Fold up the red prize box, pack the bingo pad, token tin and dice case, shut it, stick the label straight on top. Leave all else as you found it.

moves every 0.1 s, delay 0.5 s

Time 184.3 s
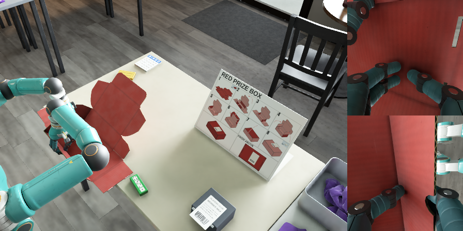C546 R387775463490599491425486435000t500491644i512508646m488509646e440716411 L396774490532591474441541569009t500512644i512486646m488485646e311747528

R513497509499504502500t500472502i500529499m500531498
R514498509498504502500t500470501i500538497m500537496
R514499510498504502500t500472500i500535497m500540494
R513499510499504502500i500517500m500532494
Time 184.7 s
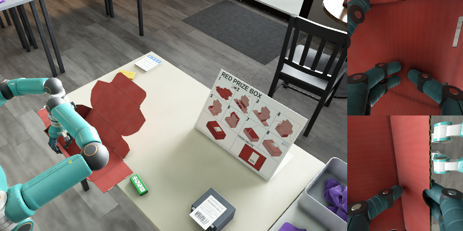C546 R387773463489599491425486436008t500488643i512513646m488514646e440715411 L397774490533591474441541569010t500513644i512486646m488485646e311747528

R513500509499504502500i500503501m500520495
R510503507498503502500i500496502m500507498 Lt500521505
R506507505499503501500i500493502m500492504
R503510503i500492503m500483507
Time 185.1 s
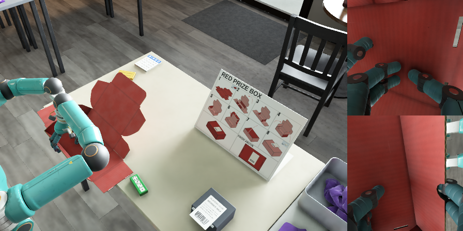C546 R392771467486598489421482441078t500455646i512549645m488552645e441716410 L397774490533591474441541569011t500513644i512486646m488485646e311747528

R502511502500501500500i500491503m500481507
R502511501i500492502m500480506 Lt500521506
R502510501i500494501m500481504
R502509501t500498500i500500499m500491503
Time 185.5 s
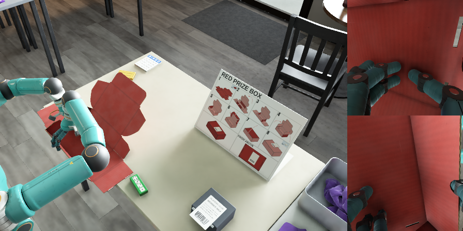C546 R396772470483598488419479445111t500442646i512564645m488577640e441717411 L397774490533591474441541569011t500514644i512486646m488485646e311747528

Rt500499500m500495501
Rt500507502i500494500m500490502
Rt500516502i500486501m500482502 Lt500520505
Rt500512502i500489501m500485502
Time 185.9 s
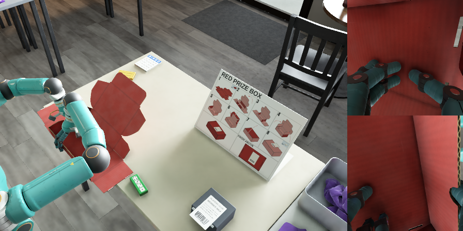C546 R397774470482598489418479446100t500442645i512555648m488563645e441719411 L397774490533591474441541569012t500514644i512486646m488485646e311747527

Rt500511500i500492500m500488500
R501509500t500502499i500498499m500494500
R501511500t500498499i500500499m500497500
R502511500t500496500i500501500m500498501 Lt500519505
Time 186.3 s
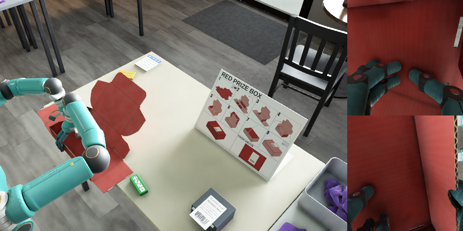C546 R397774470484598490418481446096t500443646i512554647m488559646e441719411 L397774490533591474441541569012t500514644i512486646m488485646e311747527

Rt500494500i500501500m500499500
Ri500502500m500499500
Rt500493500m500499500 Lt500519506
Rt500492500
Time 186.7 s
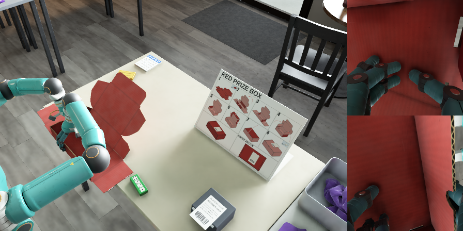C546 R397775470484598490418481446081t500451646i512548647m488552647e441719411 L397774490533591474441541569012t500514644i512486646m488485646e311747528

R502512500i500501500m500499500
Ri500504500m500501501
Rt500488500m500502501
Rt500487499
Rt500486498m500498501
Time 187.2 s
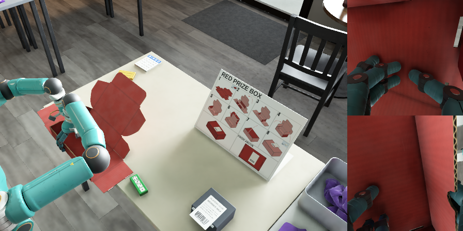C546 R397775470484598491418482446083t500451646i512550647m488553646e441719411 L397774490533591474441541569011t500514644i512486646m488485646e311747527

Rt500484498i500501500m500494501
R503512501m500491501
hold
L499512500499500502500
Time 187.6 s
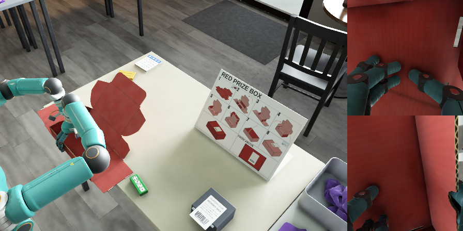C546 R396775470485598491418482446086t500451646i512552647m488556646e441719411 L397774490533591474441541569012t500514645i512486646m488485646e311747527

Lt500518505
hold
hold
hold
hold
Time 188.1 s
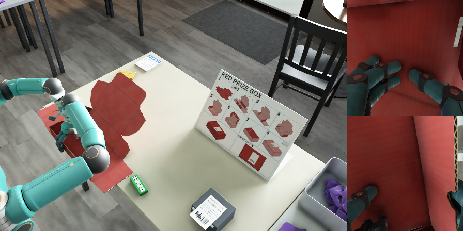C546 R396775470484598491418482446087t500449645i512554647m488553647e441719411 L397774490533591474441541569012t500514645i512486646m488485646e311747527

R504513502
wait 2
L499501502
L497489505
L492473511496500500500
L486460515492500497500t500502500
L479459519489500495500t500489497
L473465521487500494500t500486496
L466472521486500491500t500489497
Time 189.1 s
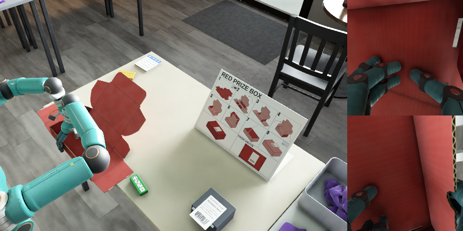C546 R396775470485598491418482446087t500449645i512554647m488552647e441719411 L396774490532591474441541569014t500516646i512486646m488485646e311747528

R502513499 L462477519487500490500
L467484515490500491500
L476491510493501494500
R503513500 L488497506496501497500
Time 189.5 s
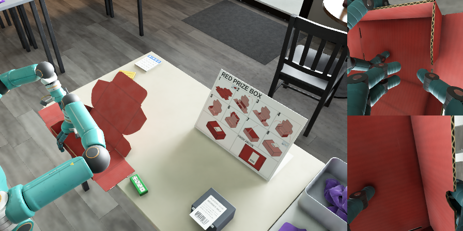C546 R396775471485598491418483446090t500445645i512554647m488551647e441719411 L390759495536587465442549565024t500527648i512486646m488485646e304742530

L497500503
hold
hold
hold
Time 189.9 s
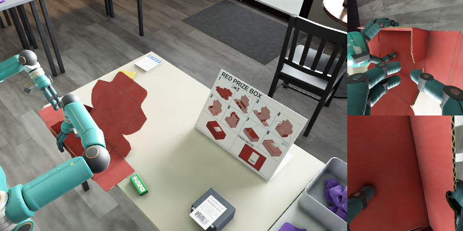C546 R396775470485599491418483446091t500445644i512554647m488551647e441719411 L374747503548572451452569554014t500516646i512486646m488485646e283742530

hold
L503503502
L503503503
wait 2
L491502506499498500500t500502500i500498500m500498500
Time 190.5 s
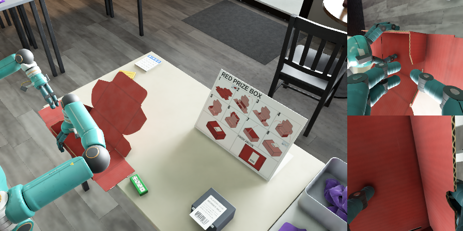C546 R396775470485599492418483445090t500445644i512554647m488551647e441719411 L372746503549571449453571553014t500516646i512486646m488485646e279742529

L479503511498496499500t500510500i500489500m500489500
L468505515498495498500t500518500i500481500m500481500
L463507518498494498500t500524500i500475500m500475500e453502486
L463510520497493497500t500527500i500473500m500473500e454511482
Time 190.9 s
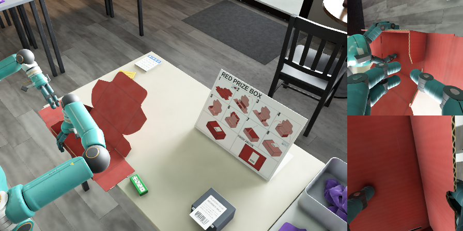C546 R396775470485599491418483445090t500445644i512554647m488551647e441719411 L372747504549571449453571553014t500516646i512486646m488485646e279743529

L464515523496492497500t500525500i500474500m500475500
L466520525495492496500
L469528527494493493500
L473538527492493490500
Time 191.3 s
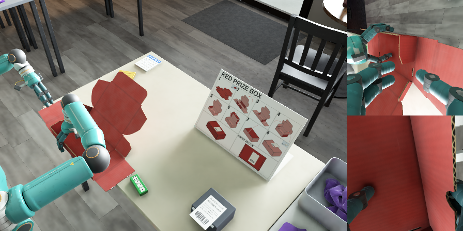C546 R396775471485599492418483446090t500445644i512554647m488551647e441719411 L361748508554568450452573548038t500528646i512473647m488473647e268742527

L478546523492493489500i500499500
L485551517492494489500
L492554510493495489500m500499500
L500553502493496490500
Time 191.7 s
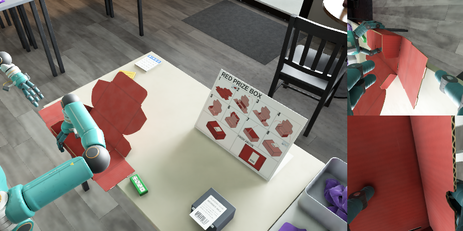C546 R396775471485599492418483446091t500445644i512554647m488551647e441719411 L348753516562563453451578539090t500554646i512447647m488448647e250750518

L511546491495497491500
L520534482496498494500
L526517475498500497500
L527499476501502502500
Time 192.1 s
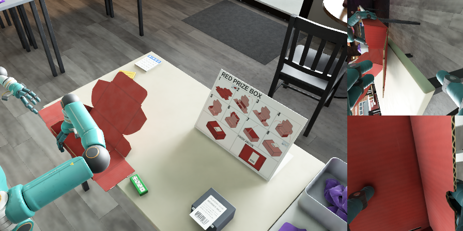C546 R396775471485599492418483446091t500445644i512554647m488551647e441719411 L337774527578543454464590524096t500557646i512444647m488445647e243771505

L523480483505505508500e504483522
L517465491508507512500
L513458496512509514500
L514456499515512515500
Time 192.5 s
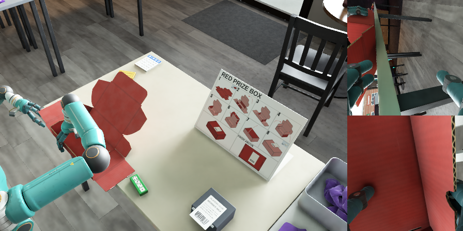C546 R396775471485599492418483446091t500445644i512554647m488551647e441719411 L342790521584530455474595516096t500557646i512444647m488444647e246786493

L516458502517514515500
L519464505518516511500
L523477507516520500500
L528488508513524490500
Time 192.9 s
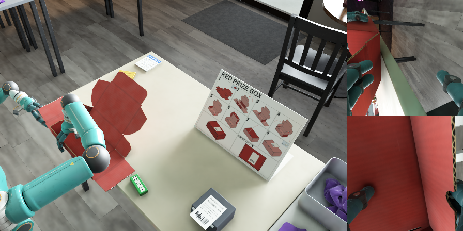C546 R396775471485599491418483446091t500445644i512554647m488551647e441719411 L351780514575544451465590526096t500557646i512444647m488444647e248781501

L533495509510526485500
L538498509508525484500
L542502509505523481500
L544505508501521478500
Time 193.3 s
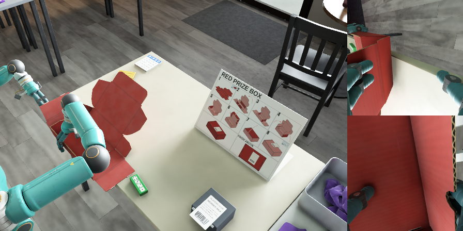C546 R396775471485599491418483446091t500444644i512554647m488551647e441719411 L356766515556567452457574553096t500557646i512444647m488444647e260759520

L544509505496520478500m500498499
L542510500492520480500m500498499
L538511494489521482500
L531509488487521485500
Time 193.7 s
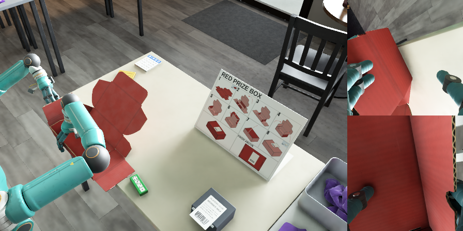C546 R396775471485599492418483446091t500444644i512554647m488551647e441719411 L371762518549565442500567575096t500557646i512444647m488445647e280760526

L521505483490520487500e541490491
L510498480495517487500e520491496
L495491480501509487500m500502501e491505501
L486486480504501488500t500498500e472517503
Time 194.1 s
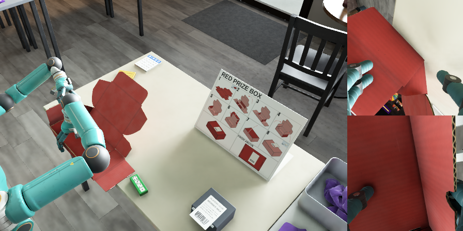C546 R396775471486599492418483446091t500444644i512554647m488551647e441719411 L387764520548547426538565566097t500557646i512444647m488443646e303765523

L484486484504498490500t500496500m500502501e468517503
L489490489503497493500m500502501
L494495495t500493501
L498498498500500499500t500488502
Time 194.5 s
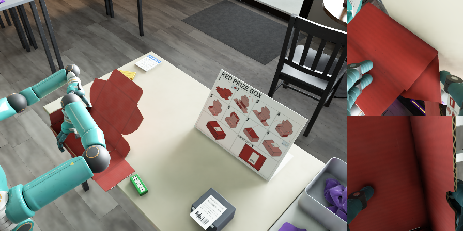C546 R397775471486599492418483446091t500444644i512554647m488551647e441719411 L395764511530526408571559540100t500560645i512444647m488442646e320762520

Lt500488502
Li500502500m500503500
L500499498500499500500t500487502i500503500
L505497496502495501500t500489502i500501500m500502500
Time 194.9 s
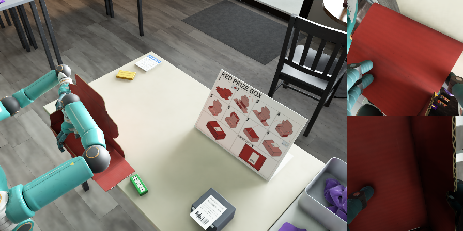C546 R397775471486599492418483446091t500444644i512554647m488551647e441719411 L390759506536528411576547545105t500566644i512444647m488444647e310767521

L510497494504489502500t500492502i500498500m500499500
L511503491506483502500t500495502i500496500m500498500
L510510490507478502500
L505514494507476502500t500498501
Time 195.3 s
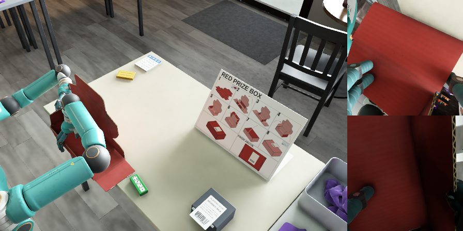C546 R397775471486599492418483446091t500444644i512554647m488551647e441719411 L390759506536528411576546545105t500566644i512445647m488444647e309768521

L499513500507475502500t500498500
L496509505506475504500t500498500i500505501
L495506507504475507500
Rt500504502m500504499 L495505508503476509500i500506501
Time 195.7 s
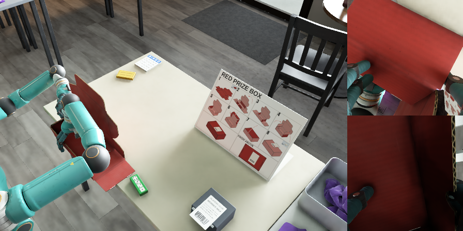C546 R396775471486599491418483446091t500444644i512554647m488551647e441719411 L393759504547533418568545558102t500561645i512441646m488443647e304769521

Rt500506503m500508498 L494505508501477511500i500507501e476482507
Rt500508504m500510498 L494506505499479514500i500508502
Rt500508504m500508498 L493506502497482517500t500501500i500509502
Rt500506504m500503500 L493506500495486519500i500510502
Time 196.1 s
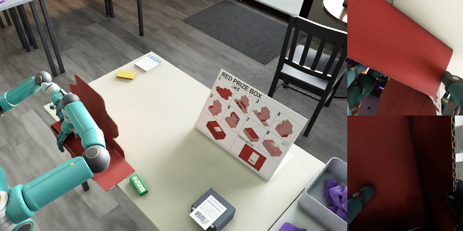C546 R396775471485599492418483446091t500443644i512554647m488551647e441719411 L393763503571544445538541583103t500560646i512438646m488442647e289773520

Rt500504502m500496501 L494505499494489520500
Rt500501500m500494502 L496505499495492517500i500509501
Rt500497498m500492502 L497504499496495512500i500509501
Rt500495496m500489502 Li500508501
